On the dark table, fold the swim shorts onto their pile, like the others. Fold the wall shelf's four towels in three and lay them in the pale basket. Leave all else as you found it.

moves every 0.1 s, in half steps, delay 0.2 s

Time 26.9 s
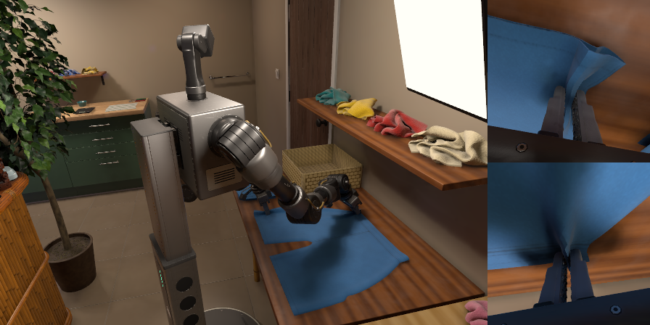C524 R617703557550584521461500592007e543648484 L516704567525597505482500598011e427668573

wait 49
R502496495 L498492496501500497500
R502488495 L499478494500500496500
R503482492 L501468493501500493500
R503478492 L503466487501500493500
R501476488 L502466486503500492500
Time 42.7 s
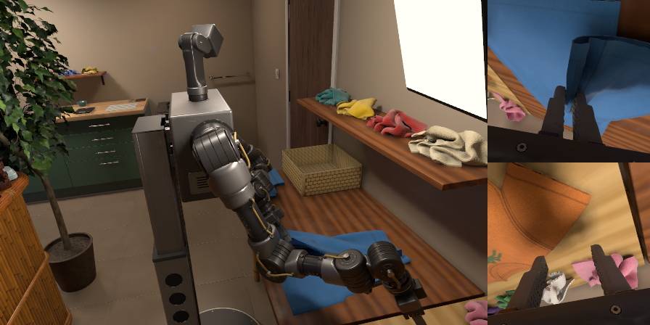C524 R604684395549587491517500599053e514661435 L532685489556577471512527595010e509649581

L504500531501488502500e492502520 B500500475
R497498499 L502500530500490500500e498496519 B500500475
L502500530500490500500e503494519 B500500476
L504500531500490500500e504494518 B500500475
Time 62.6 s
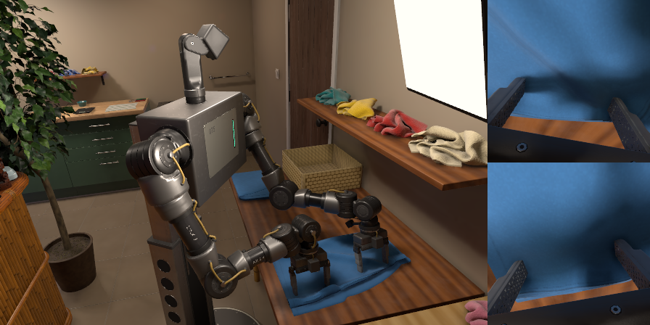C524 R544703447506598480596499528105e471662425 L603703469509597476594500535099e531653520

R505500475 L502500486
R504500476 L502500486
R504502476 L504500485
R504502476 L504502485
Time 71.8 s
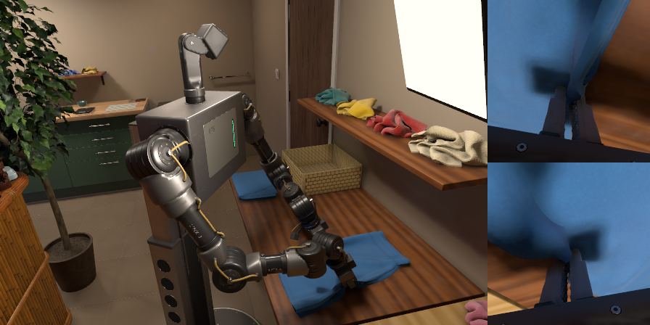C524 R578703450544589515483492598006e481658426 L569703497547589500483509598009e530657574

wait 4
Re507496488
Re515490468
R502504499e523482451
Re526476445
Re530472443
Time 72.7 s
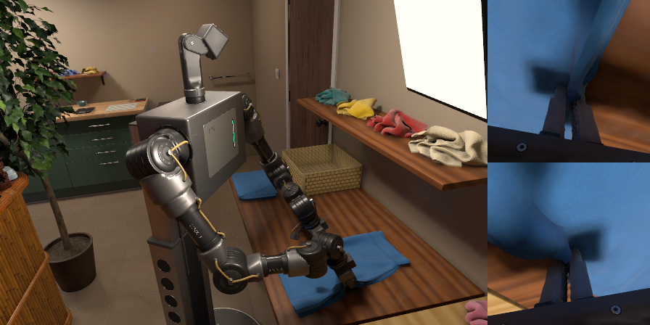C524 R577703450544589515483492598006e482657423 L569703497547588500483509598009e530657574

Re531468445
Re533464446
Re534460447
R500504500e536458451
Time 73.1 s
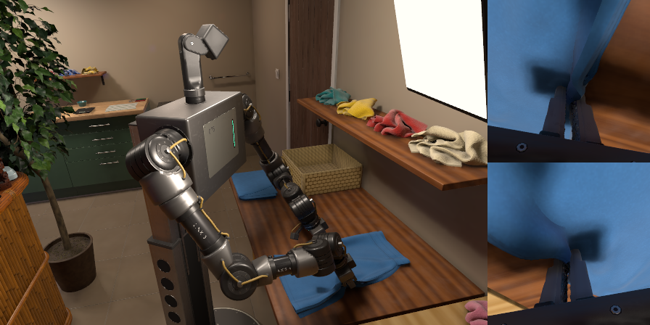C524 R578703450544588515483492598006e487652412 L569703497547588500483509598009e530657574

Re537454453
Re538452459
Re538450463
R499498498e531454469 L499500498
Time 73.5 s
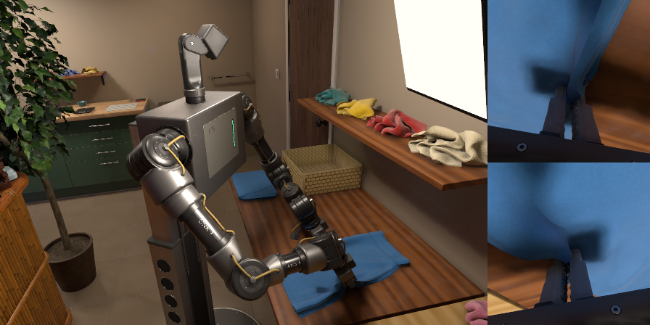C524 R578703450544588515483492598006e494644402 L569703497547588500483509598009e530657574

R498486496e518468478 L497486499500500500500
R496474497502500499500e505484484 L497474499501500497500
R496466497501500497500 L497466499
R496464497500500496500 L496464500501498497500
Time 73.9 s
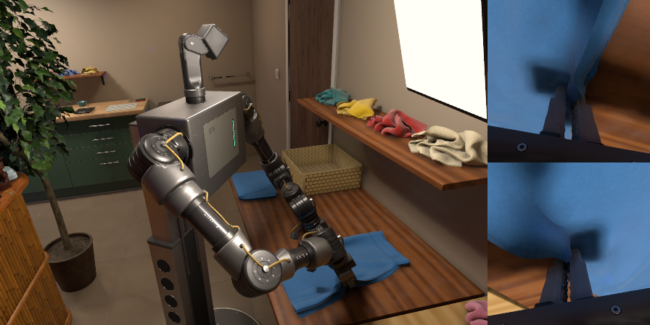C524 R577702450544589515483492598005e500636396 L569702497546589500483509598008e530657574

R497462499500500496500 L496464500501498497500
R497464499 L496464500500500496500
R497464499501500497500 L496464500500500496500
R496464497501500497500 L496464502
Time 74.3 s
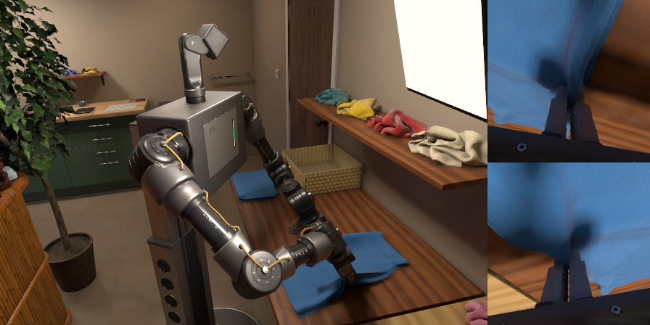C524 R577695450546587515483492598004e499634394 L568695497548588501482509598006e532656573

R496464497500500496500 L497462499503500496500
R496464497500500496500 L495462498503500496500
R496464500 L496464500502500495500
R496464500501500497500e509482487 L496464500
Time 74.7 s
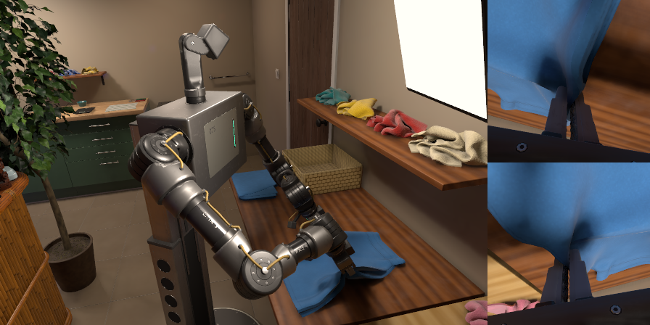C524 R576688449548586516482492598004e500633392 L568688497550586501483509598006e534655573

R496464500501500497500e512476483 L496464502501498497500
R496470497501500497500e508480485 L496470500501498497500
L497482499
R499494498
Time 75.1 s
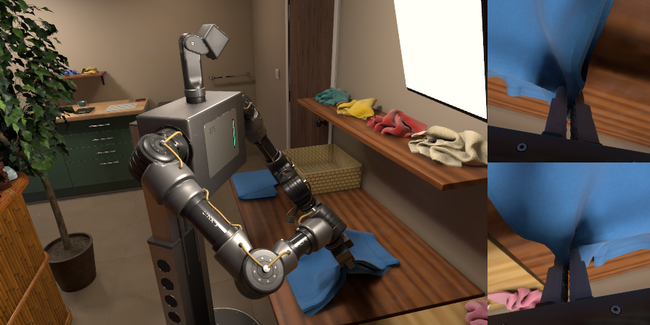C524 R575680449550585516482492598004e501630390 L567680497553585502483509598006e537654571

hold
hold
hold
hold
hold
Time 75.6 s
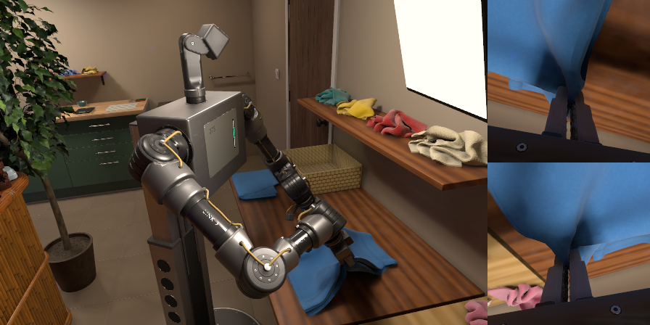C524 R575678449551585516482492598004e502629389 L567678497553585502482509598006e537654570

hold
R500492500e499494498 L500492500e501492502
R500480500e499480498 L500480500e501478502
R500462500e499464498 L500464500e501462502
R498450501e502452499 L498450501e501454502
R498440501e504446500 L498438501e501452497
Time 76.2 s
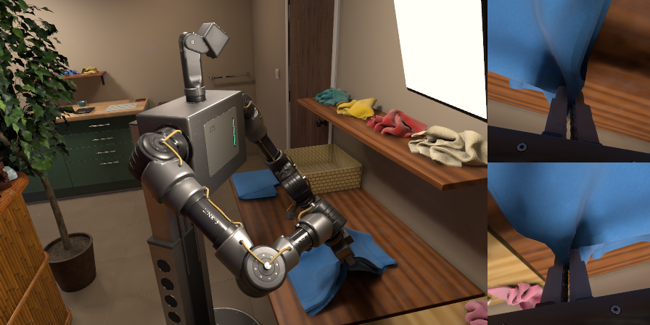C524 R575677449551585516482491598004e502627389 L567676497553585502482509598006e537652570

R500442500e504448500 L498442501e501452497
R500448500e502450499 L500448500e502454499
R500454500e500454500 L500454500e501454502
R499454498e499454498 L500454500e501454502
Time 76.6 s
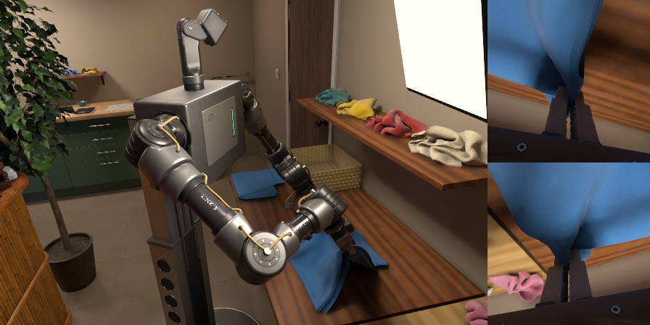C524 R575666449551585516482491598004e502617389 L566666497553585502482509598006e538643570

R499456498e497456499 L498456501e499454503
R497462499e496458500 L498462501e500454504
R498474501e496468500 L500474500e500460504
L500488500
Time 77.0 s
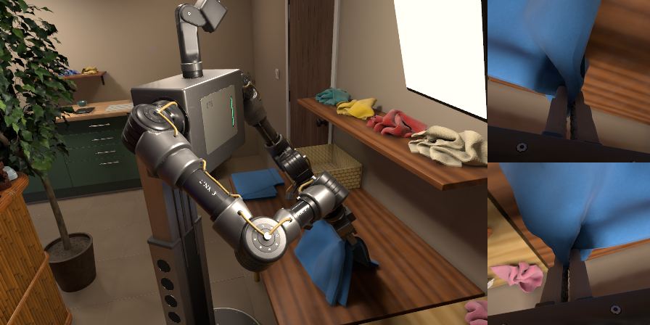C524 R575657449551585516482491598004e502608389 L567657497553585502482509598006e538634570

hold
hold
hold
hold
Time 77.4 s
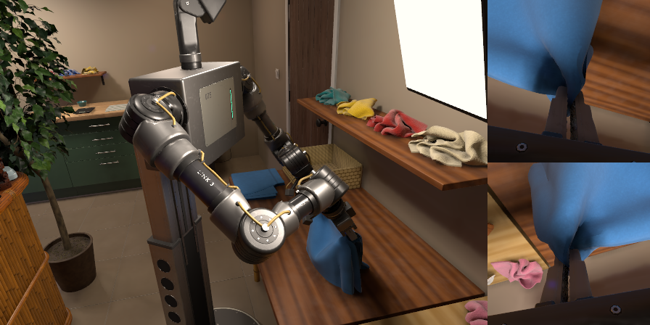C524 R575654449551585516483492598004e501604389 L566653497553585502482509598006e538629571

hold
R500498500
hold
hold
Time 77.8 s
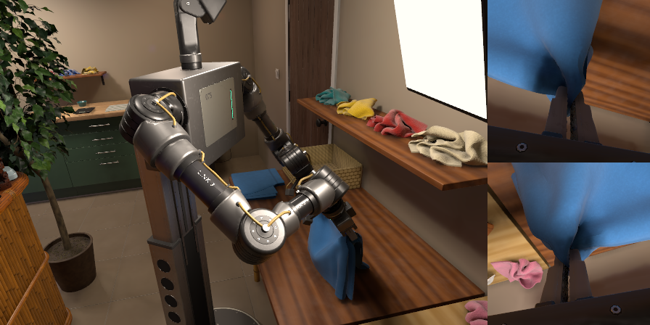C524 R575653449551585516483492598004e501604389 L567653497553585502482509598006e538629571

hold
hold
hold
hold
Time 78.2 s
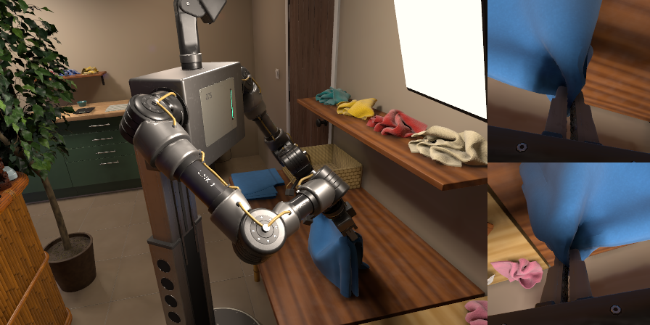C524 R575653449551585516482491598004e502604389 L567653497553585502482509598006e538629571

hold
hold
hold
hold
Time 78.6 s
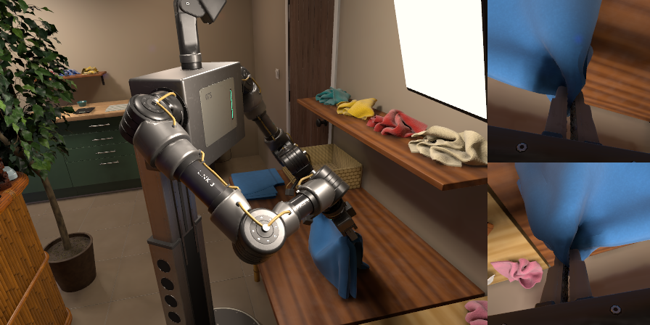C524 R575653449551585516482492598004e502604389 L567653497553585502482509598006e538629571

hold
hold
hold
hold
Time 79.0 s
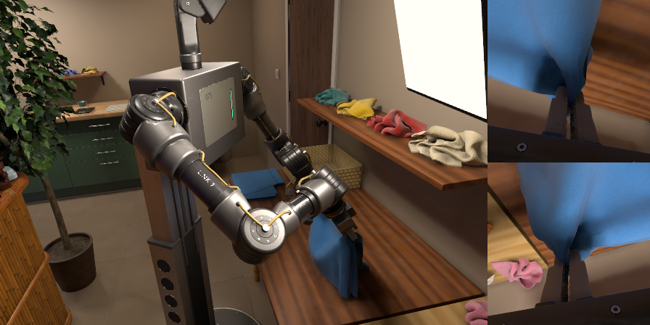C524 R575653449551585516482491598004e502604389 L567653497553585502482509598006e538629571

hold
hold
hold
hold
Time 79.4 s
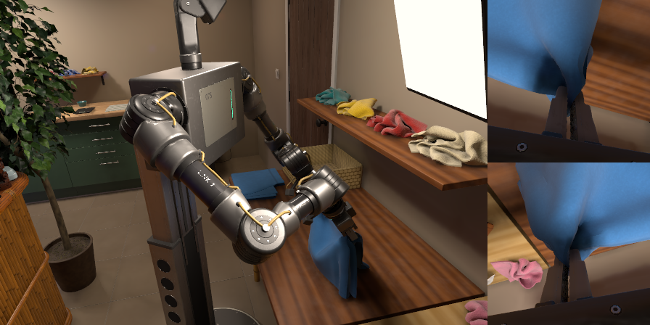C524 R575653449551585516482491598004e502604389 L567653497553585502482509598006e538629571

R498488496501504493500 L501490497501504493500
R494480492500508487500 L503480496500508487500
R492476488501512484500 L505474493501508484500
R492474488502512481500 L505474493501508484500
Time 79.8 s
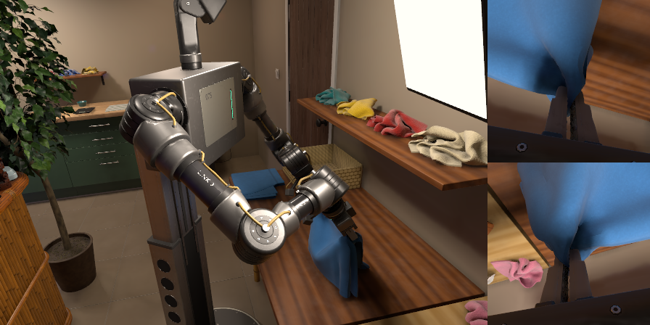C524 R575653449552584516483492598004e501604388 L567653497555584502483509598006e538628571

R492474488502512481500 L506476490501508484500
R490476489501510484500 L506476490501508484500
R489476487501510484500 L507476488501508484500
R489476487503510483500 L507478488503510483490
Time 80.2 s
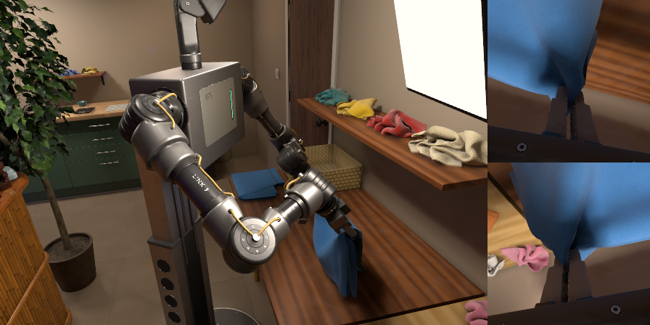C524 R574648447563577512490492599004e495607385 L568648496564577499490510599006e544624571

R490476485502512481500 L508476485503510483500
R488476486502512481500 L508476485501508484500
R488476484500512482500 L507478483501508484500
R487476482501512484500 L507478483501510484500
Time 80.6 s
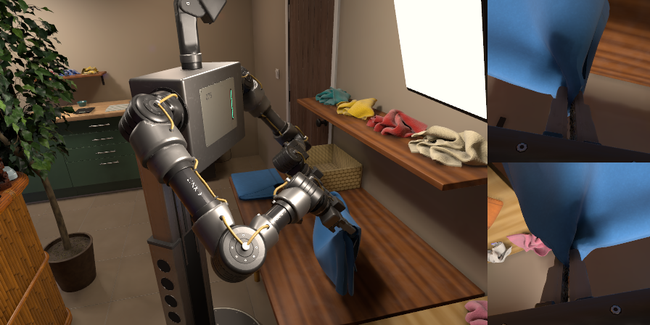C524 R572643444572569508497492600004e489609381 L569644493572569495498509600005e550621568

R487478482500514487500 L508478480500512487500
R486480480499516489500 L507480479500514491500
R484480481498518492500 L506482477499516494500
R483478479498518492500 L508482476499518494500
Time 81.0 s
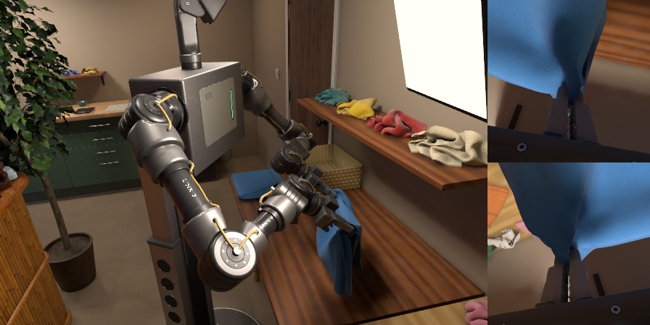C524 R569639441579561502504492600004e485607375 L571639489579561491505509599005e555617565

R482482478499520494500 L509482473498518492500
R482482473499520494500 L512482470498518492500
R480486474499520494500 L511484468497518495500
R480484472498520492500 L513482467497518495500
